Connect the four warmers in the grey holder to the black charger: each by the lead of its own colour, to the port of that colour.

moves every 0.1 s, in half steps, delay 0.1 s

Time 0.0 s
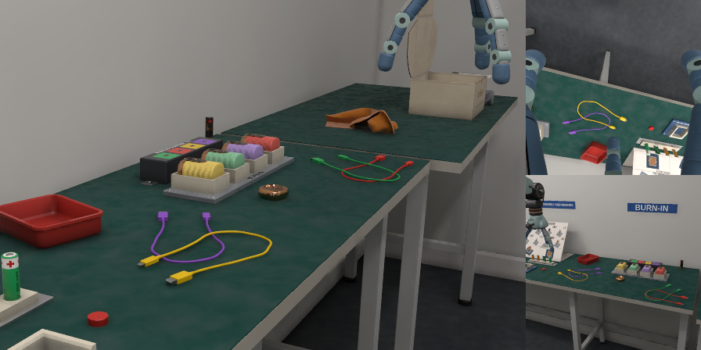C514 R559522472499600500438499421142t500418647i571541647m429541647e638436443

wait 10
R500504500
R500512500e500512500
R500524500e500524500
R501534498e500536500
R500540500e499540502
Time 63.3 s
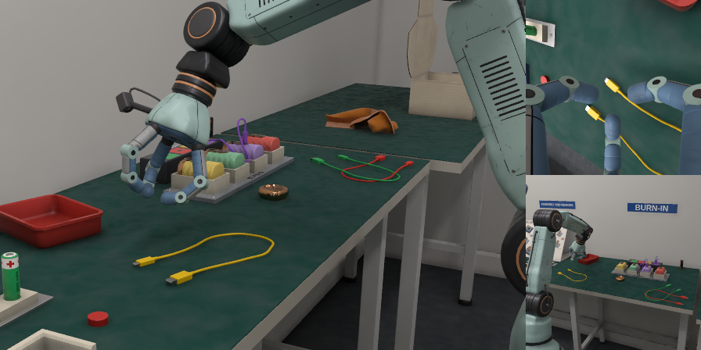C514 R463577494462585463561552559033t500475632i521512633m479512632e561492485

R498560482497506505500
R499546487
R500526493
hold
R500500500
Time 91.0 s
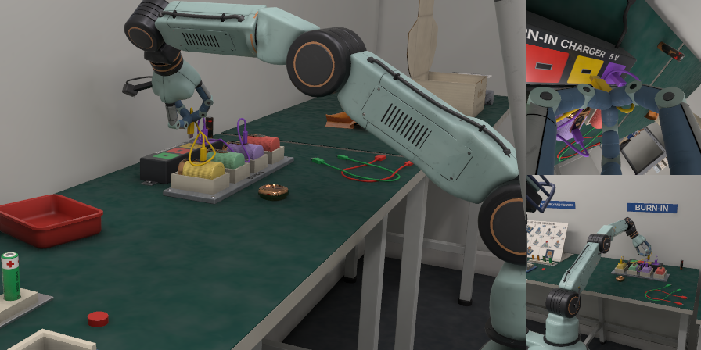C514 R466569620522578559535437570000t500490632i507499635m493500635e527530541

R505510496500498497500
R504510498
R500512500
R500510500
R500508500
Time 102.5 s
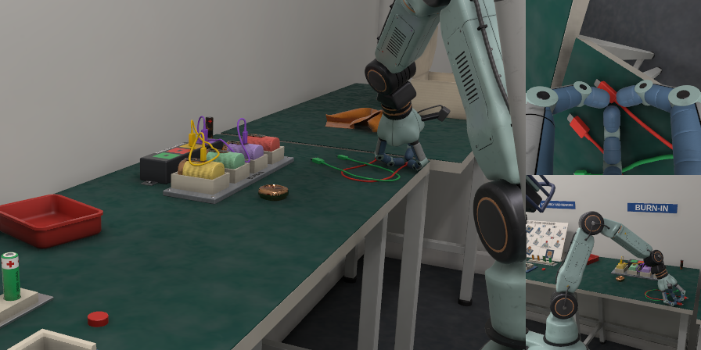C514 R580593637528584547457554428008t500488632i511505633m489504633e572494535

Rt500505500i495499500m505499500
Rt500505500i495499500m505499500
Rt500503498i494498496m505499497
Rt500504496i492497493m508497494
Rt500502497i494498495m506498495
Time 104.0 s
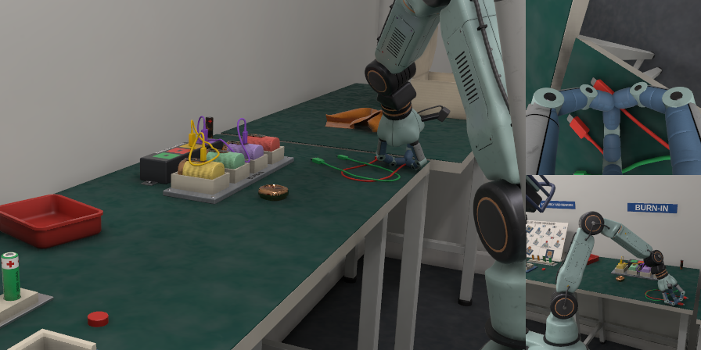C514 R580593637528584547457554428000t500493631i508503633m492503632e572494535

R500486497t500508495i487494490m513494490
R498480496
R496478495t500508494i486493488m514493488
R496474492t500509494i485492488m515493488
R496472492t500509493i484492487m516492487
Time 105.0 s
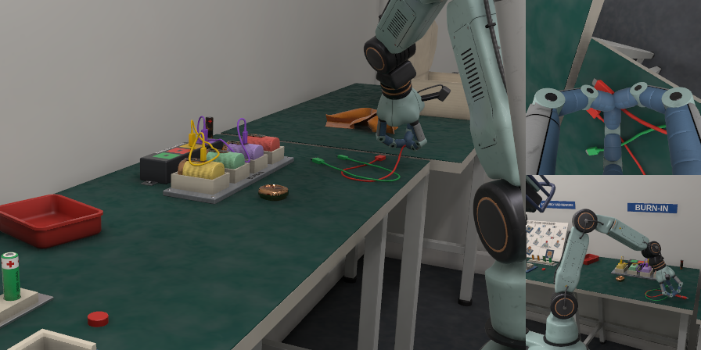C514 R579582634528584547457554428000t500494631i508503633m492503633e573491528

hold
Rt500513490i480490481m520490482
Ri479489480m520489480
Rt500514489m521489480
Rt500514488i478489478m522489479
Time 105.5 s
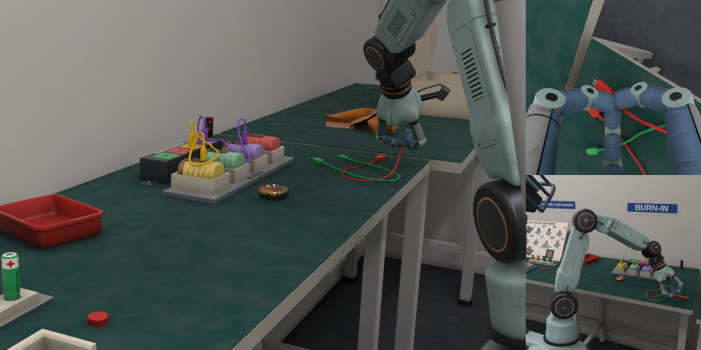C514 R579582634528584547457554428000t500494631i508503633m492503633e573491528

hold
Rt500515487i477488477m523488477
hold
Rt500516487i476487476m523487476
R500498500t500517486i475487475m524487475
R504480505499502502500
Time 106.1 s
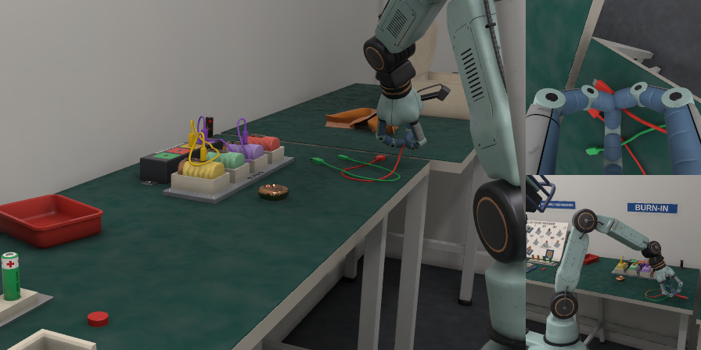C514 R579582634528584547457554428000t500494632i508503633m492504633e573491528

R507460515496506502500t500518485i474486473m525486473
R517452532491512506500t500518484i474486471m526486472
R527454548487518508500
R535474561483522510500t500518484i475487473m524487474
R536494570482524512500t500516487i477488477m523488478
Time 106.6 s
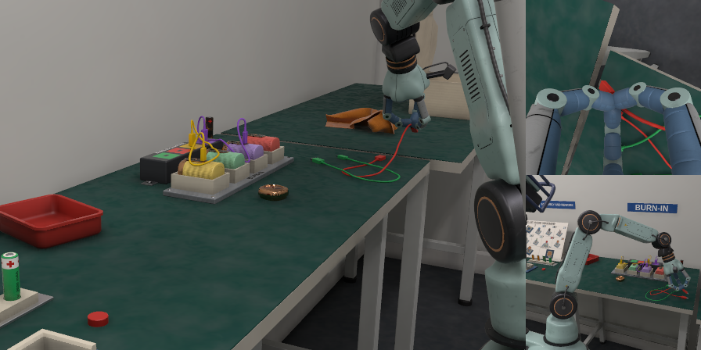C514 R584571643528590535445544430000t500495632i507503633m493503632e575494538

R534512570482526512500t500515488i478489479m521489480
R530520565484526513500t500514488i479489480m520489481
R507516556485528514500t500515488i478489480m521489480
R480508545486528517500t500515487i478489478m521489479
R458500522486526517500i477488478m522488479
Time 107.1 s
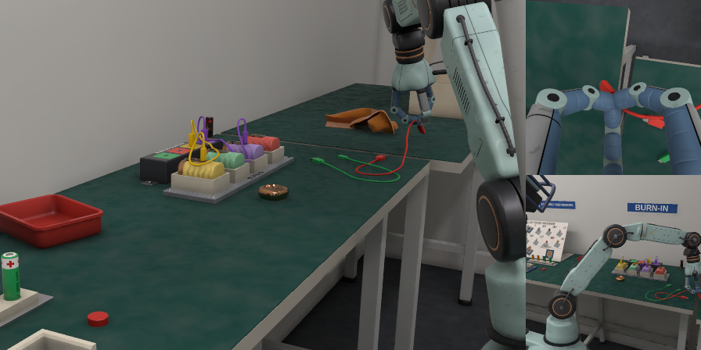C514 R587575659521597513423524441000t500495632i507503633m493503633e579511564

R447492499487526518500t500516486i477488477m522488477
R442486486487528518500i476488476m523488477
R444486482488528521500t500517485i476488475m523487476
R447490482488526521500i475487475m524487475
R446488479489526522500t500518484i475487474m524487474
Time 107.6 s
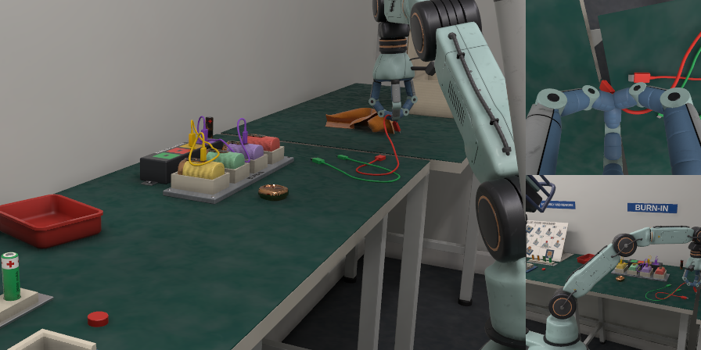C514 R572572656505600497408503460000t500495632i507503633m493503633e578518571

R445488481489528522500i474487473m525487474
R447488482492528521500t500518483i474486472m525486473
R447488482493528524500t500519483i474486471m526486472
R446486479493526524500t500519482i473486470m526486471
R446488479494526523500t500518483i474487472m525487473
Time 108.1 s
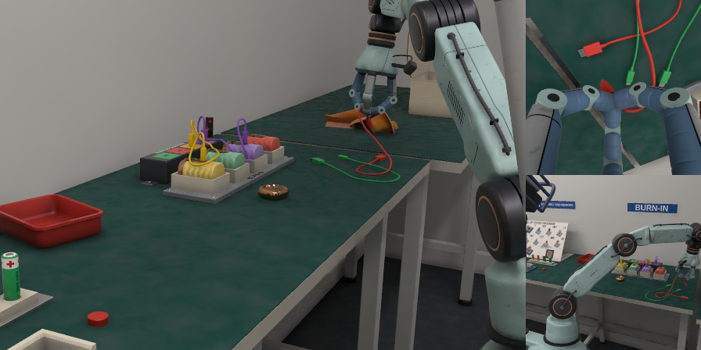C514 R556568650482598491403481486000t500495632i507503633m493503633e578517570

R446488479495526524500t500516486i476488477m523488477
R446488479498528523500t500514488i479489480m520489481
R443486480498528523500t500513489i480490482m519490482
R440486477500526524500m520490482
R440486477501526523500t500514488i479489480m520489481
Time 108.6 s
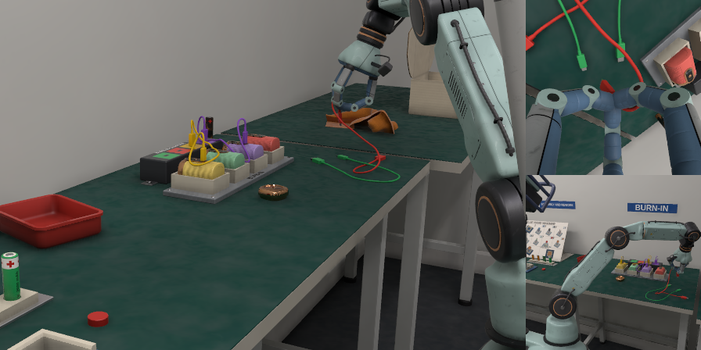C514 R540565644459591496409460511000t500495632i507503633m493503633e576508560

R439486476503526524500i478489480m521489480
R434484475503526524500t500515487i478489479
R431484476504526522500i477489478m522489479
R427484475505526521500t500516486i477488477m522488478
R424486473505526521500m523488477
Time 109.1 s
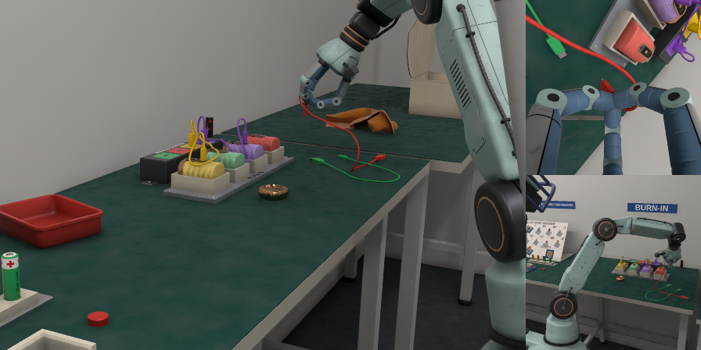C514 R521560638442581511425442530000t500495632i507503633m493503633e572499546

R424490473506522519500t500517486i476488476
R430502475507518515500t500517485i475487475m524487476
R439516479505512511500i475487474m524487474
R456528486503506507500t500518484i475487473m525487474
R476534493t500518483i474487472m525487473
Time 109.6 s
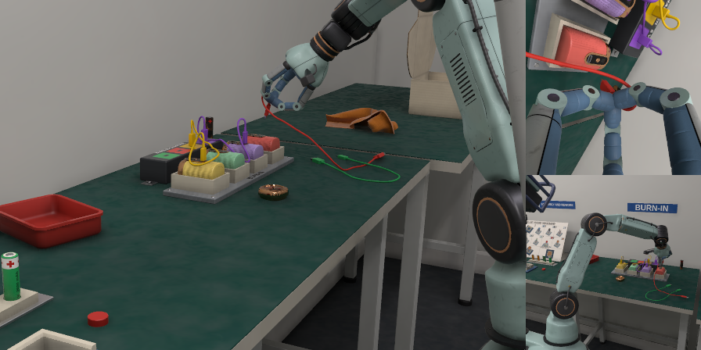C514 R504562633435572524437432538000t500495632i507503633m493503633e569496537

R491524496t500519483i474486472m526486472
Rt500518484i475487474m524487474
Rt500516486i477488477m523488477
R500500500t500514489i479490481m520489482
Rt500513490i481490483m519490484
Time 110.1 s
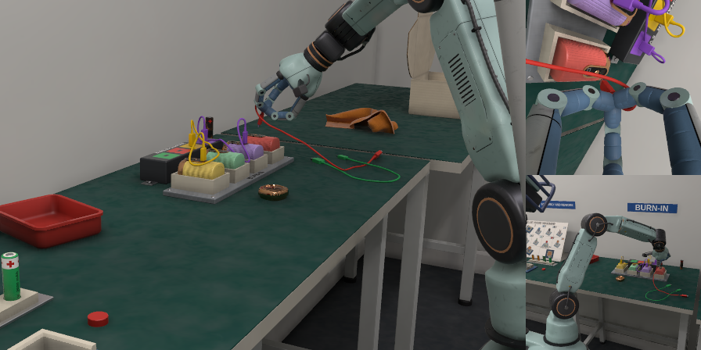C514 R502565632435572524438431537000t500495632i507503633m493503633e569496538

Rt500513489i480490482m519490482
Rt500514488i479490481m520490481
Ri479489480m520489481
Rt500515488i478489480m521489480
Rt500515487i478489479m521489479
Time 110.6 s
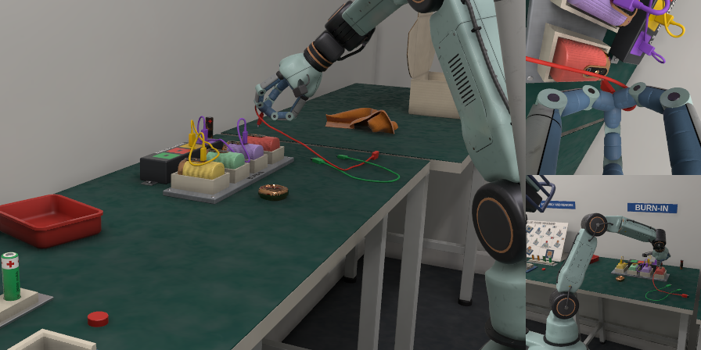C514 R502565632435572524437432537000t500495632i507503633m493503633e569496538

Rt500516487i477488478m522488479
Rt500516486i477488477m523488477
Ri476488476
Rt500517485i476488475m523487476
Ri475487475m524487475
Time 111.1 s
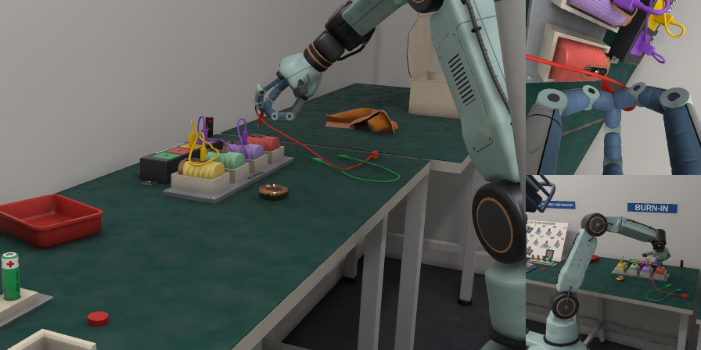C514 R502565632435572524437432537000t500495632i507503633m493503633e569496538

Rt500518484i475487474m524487474
Ri474487473m525487474
Rt500519483i474487472m525486473
Rm526486472
Rt500519482i473486470m526486471
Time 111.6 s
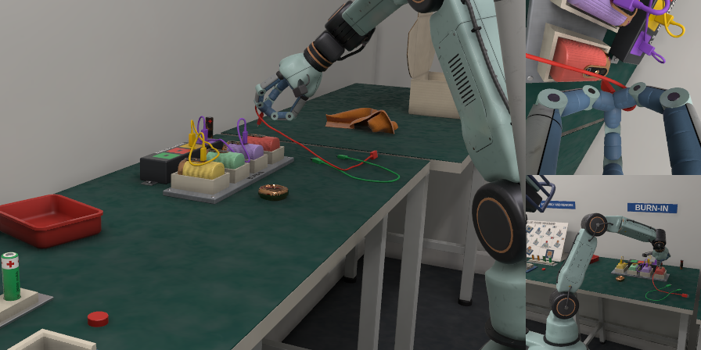C514 R502565632435572524437432537000t500495632i507503633m493503633e569496538

Rt500520482m527486470
Rt500520481i472486469m527485469
hold
hold
hold
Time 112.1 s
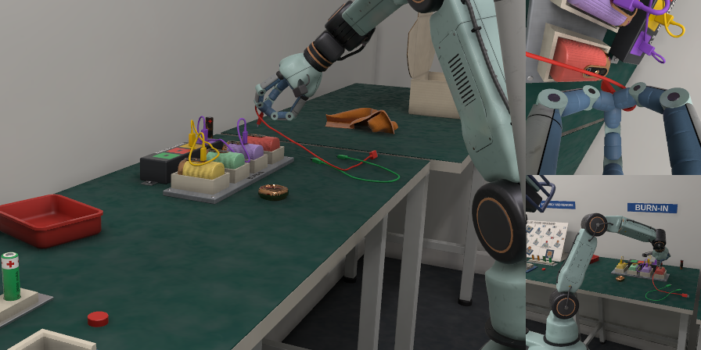C514 R502565632435572524437432537000t500495632i507503633m493503633e569496538

hold
hold
hold
hold
hold
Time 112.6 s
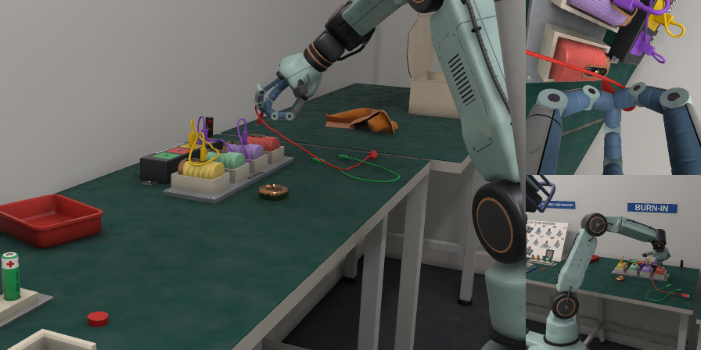C514 R502565632435572524437432537000t500495632i507503633m493503633e569496538

hold
hold
hold
hold
hold
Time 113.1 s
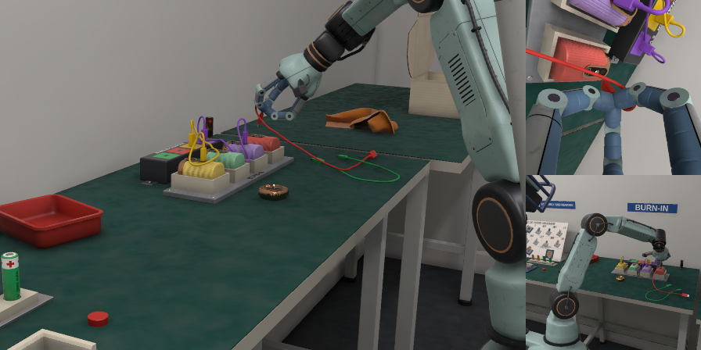C514 R502565632435572524437432537000t500495632i507503633m493503633e569496538

hold
hold
hold
hold
hold
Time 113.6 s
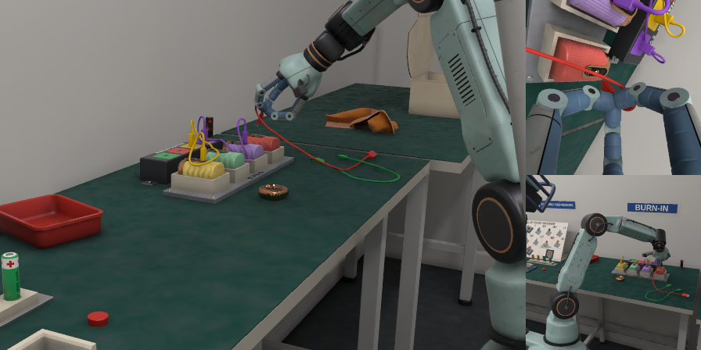C514 R502565632435572524437432537000t500495632i507503633m493503633e569496538

hold
hold
hold
hold
hold
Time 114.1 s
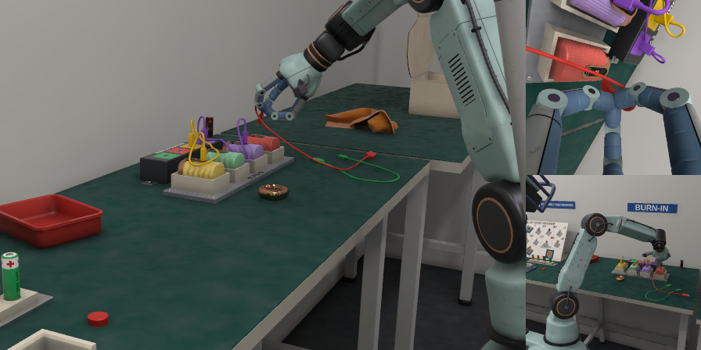C514 R502565632435572524437432537000t500495632i507503633m493503633e569496538

hold
hold
hold
hold
hold
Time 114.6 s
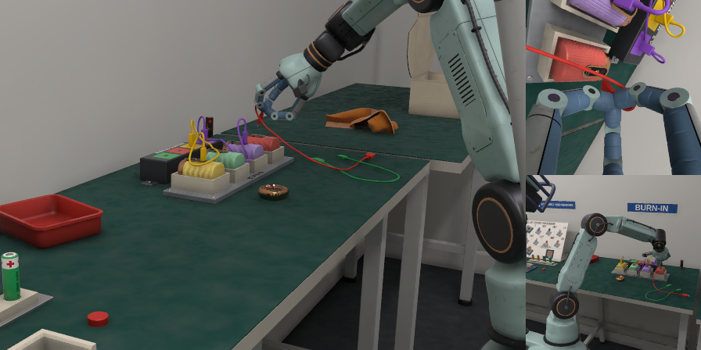C514 R502565632435572524437432537000t500495632i507503633m493503633e569496538

hold
hold
hold
R498500499494506491500
R498498499488512482500
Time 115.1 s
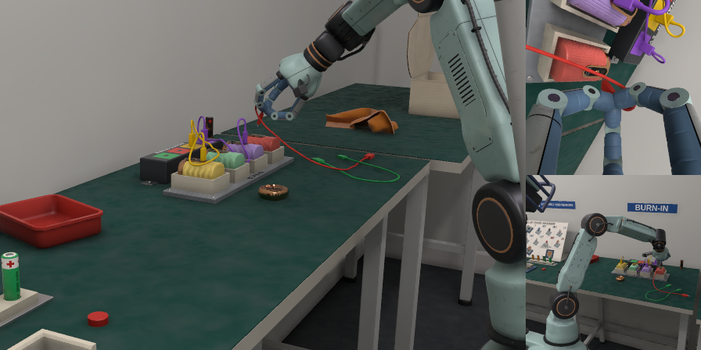C514 R502565632437574523436434540000t500495632i507503633m493503633e568496538

R496498499485514480500
R497498500483514478500
R499498502483512478500
R499500502486512482500
R499500502491508489500
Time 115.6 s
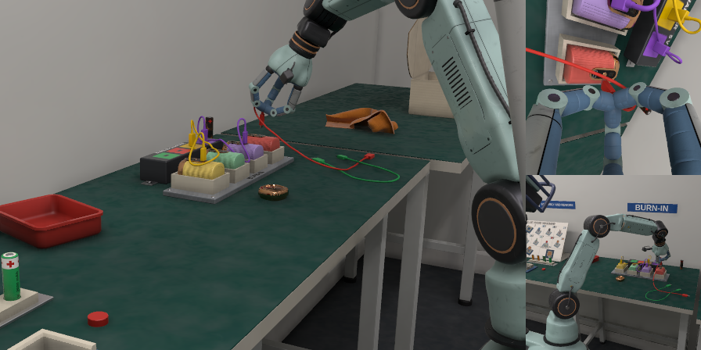C514 R502565632455588518432453556000t500495632i507503633m494503633e565500542

hold
hold
hold
hold
hold
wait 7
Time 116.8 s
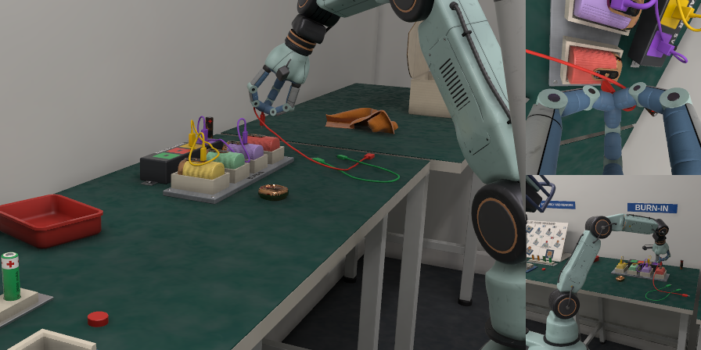C514 R502565632457589517431456558000t500495632i507503633m494503633e564500542

hold
R501506498498502499500
R500510497497504498500
R498510499
R500510500
R500510500
R500508500
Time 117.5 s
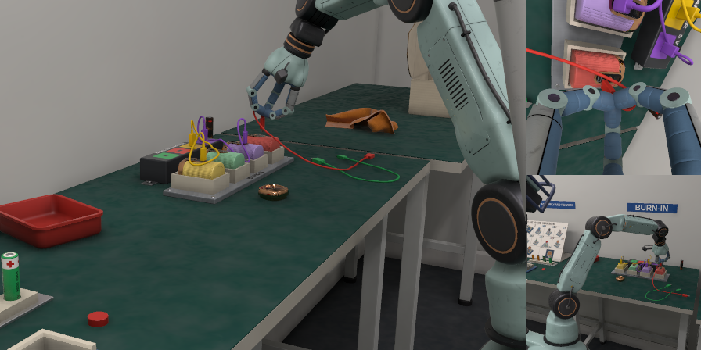C514 R502568631458589517432457559000t500495632i507503633m494503633e564501543

R500506500
R500506500
R500506500
R500506500
R500506500
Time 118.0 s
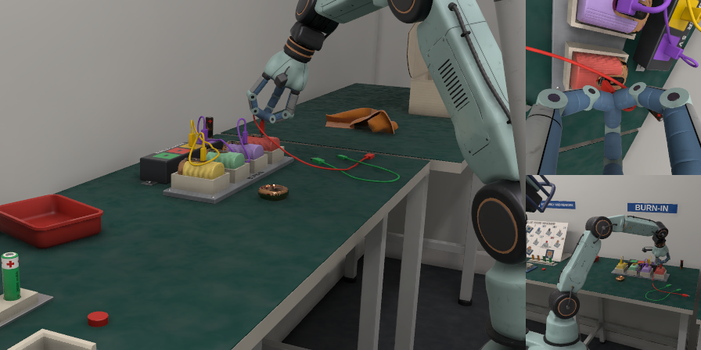C514 R502569632458589517432457559000t500495632i507503633m494503633e564501543

hold
hold
R500508500
R500514500
R500518500
R500520500498500499500
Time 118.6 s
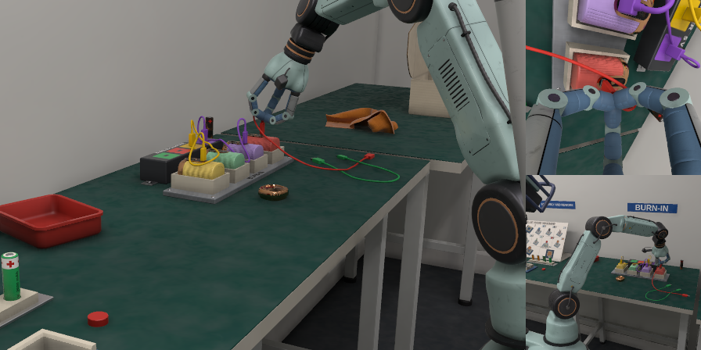C514 R502570631458589517432457559000t500495632i507503633m493503633e564501543

R499522502
R499522502m527485470
hold
hold
R499512502
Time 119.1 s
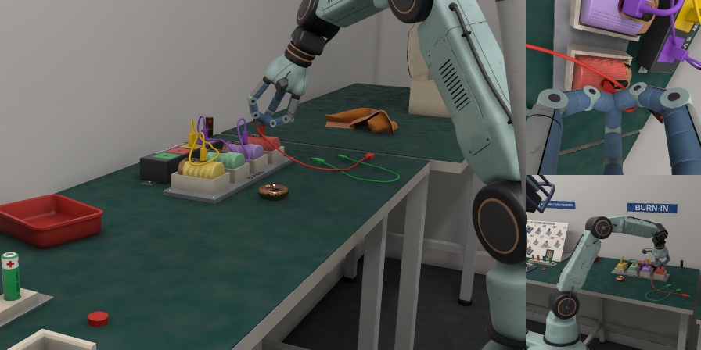C514 R503571631458589517432457559000t500496632i507503632m494503632e564501543

R499506502
R496504502
R497502500
R499502502
hold
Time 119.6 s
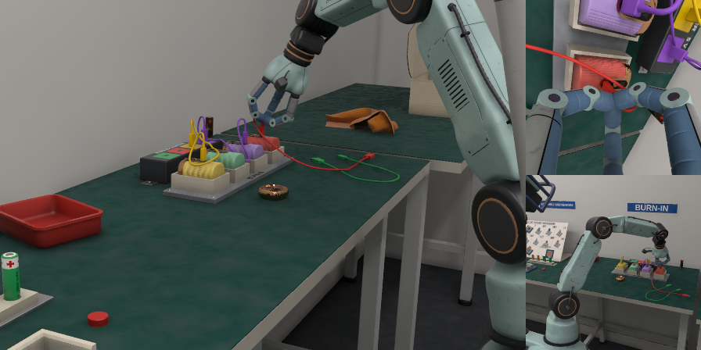C514 R502571631458589517432457560000t500495632i507502632m494503632e564501543

hold
R500502500
Rt500519482i473486471m526486471
Rt500513488i479490480m520490480
R499500502t500499496i495499493m505498493
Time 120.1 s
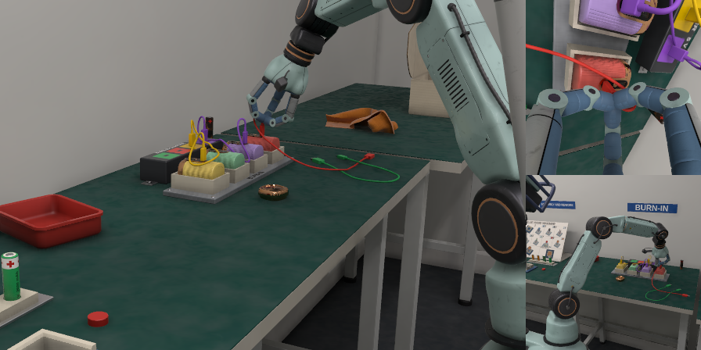C514 R502571631458589517432457560000t500495632i507502632m494503632e564501543

Rt500488501i507506500m493505500
R502498501t500487501i509507501m491507501
R504488498t500491502i509508502m490508502
R507478497i505504501m495504501
R512468496i501501500m499501500
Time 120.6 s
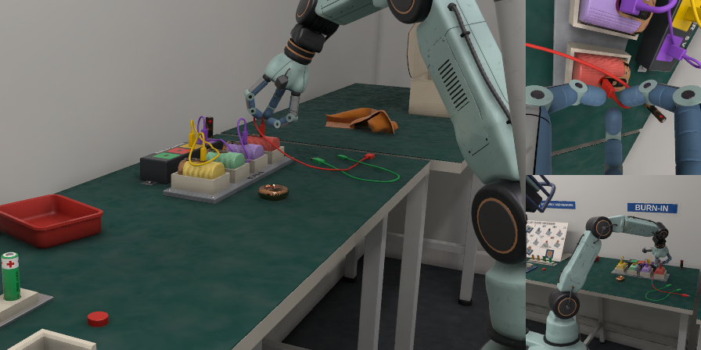C514 R503569631458589516432457560020t500483633i516510633m484510632e564500543

R516460494
R517454493
R515456493
R510474497
hold
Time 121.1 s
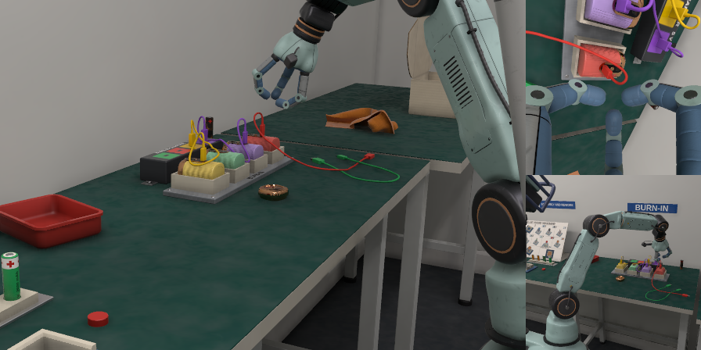C514 R507559630458589517432457560019t500482633i515509632m485509632e567498540

hold
hold
R511492505498514499500t500506499i496497500m504497500
R523488509496528495500
R527492510496534492500t500505500i496497500
R526500511496536492500t500504500i496498500m504497500
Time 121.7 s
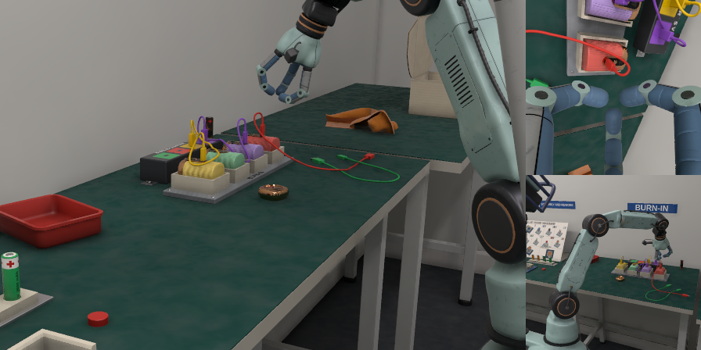C514 R510557631463591520440460569011t500488632i512507633m488507632e567497539

R525504513495536494500t500504500i496498500m504498500
R525504510495536494500t500504500i496498500m504498500
R523506509495536494500t500504500i496498500m504498500
R522504511493536495500t500504500i496497500m504498500
R520504509493536495500t500502500i498498500m502498500
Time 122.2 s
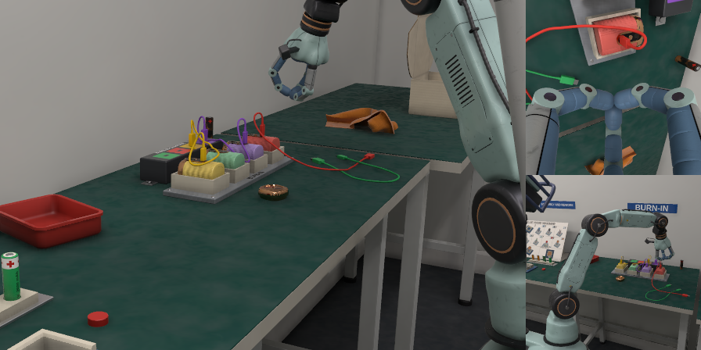C514 R517558634476594526465467588001t500493633i508505633m493505633e567498539

R520506509493538495500t500503498i496498497m503498497
R517504510493536495500i496497497m504497497
R517504510492536497500
R517506510492536497500t500503498
R517504510492536497500
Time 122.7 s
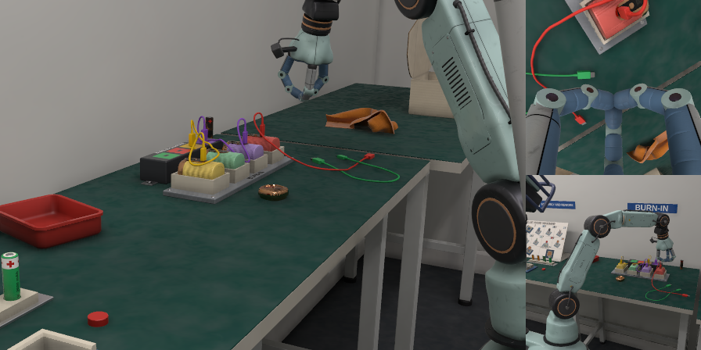C514 R523559637488596525496474597000t500493633i507504633m493504633e565500543

R516504509491536499500
R516506509491536499500
R516504509493536500500
R516504509493536500500
R516504509492536501500
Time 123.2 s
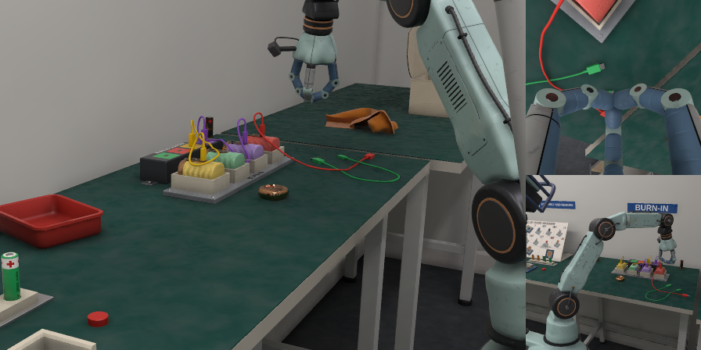C514 R528561639496598520529482594000t500493633i507504633m493504633e564503548

R515504510492536501500
R515504510492536501500
R517504510493536503500
R517506510493536503500i496498497
R516506509492536504500
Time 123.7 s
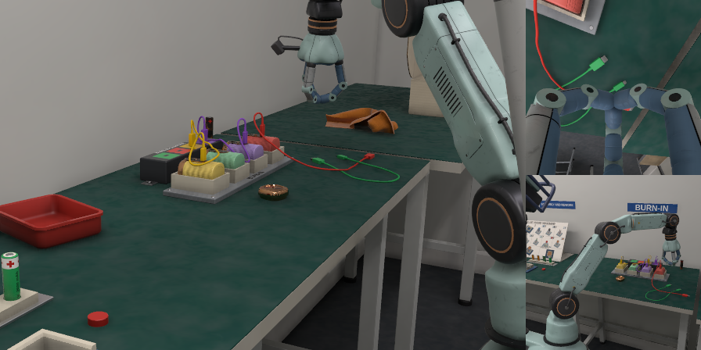C514 R532562642500599513559490580000t500493633i507504633m493504633e564508554

R515506510492536504500
R516504512494536505500
R516506512494536505500
R515506510494536505500
R517510510494536505500
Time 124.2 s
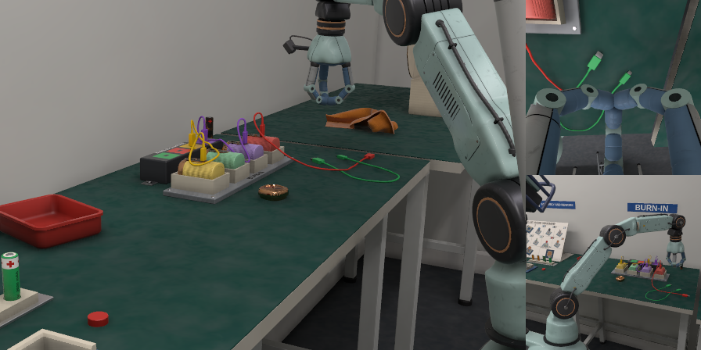C514 R536563644499600506583498555000t500493633i507504633m493504633e566512560

R517508510495536507500
R515510510495536507500
R516510512495536507500
R517512510497536508500
R517512510498536506500
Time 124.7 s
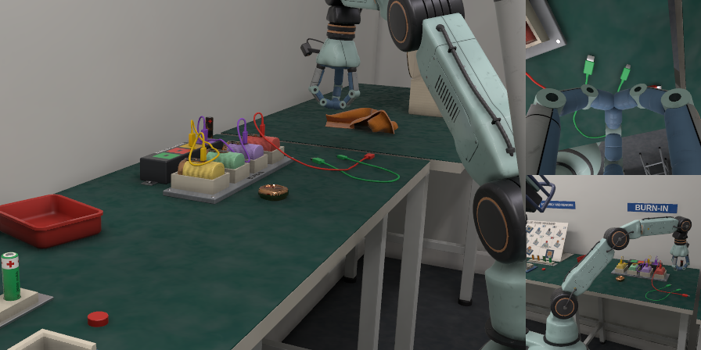C514 R541566647494600502597506524000t500493633i507504633m493504633e569513563

R516512509498536506500
R515516510499536509500
R516516509499536509500
R517516510500536507500
R516518509501534508500
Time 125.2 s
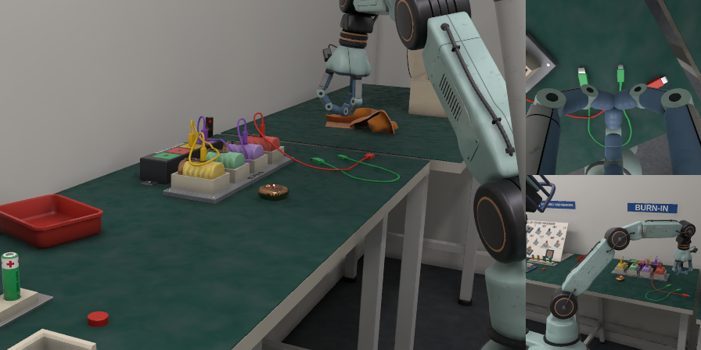C514 R545570650487599504599513489000t500493633i507504633m493504633e572512563

R514520508501536508500
R516524509501536508500
R514526508501536508500
R514526508501536508500
R514530508503534507500
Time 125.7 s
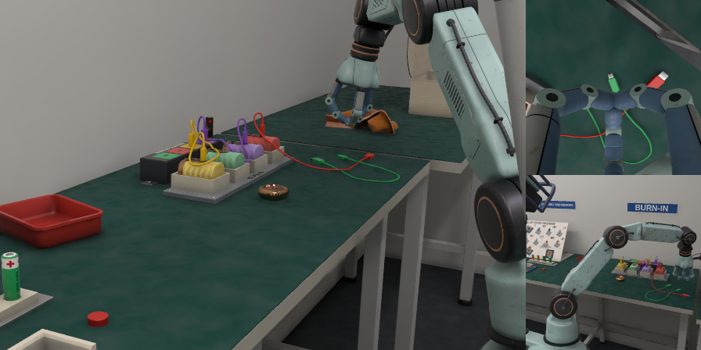C514 R549576653482598510588521457000t500493633i507504633m493504633e574509561

R514538508504532505500
R514542505504528505500
R511542505502516504500
R509540504
R506524502
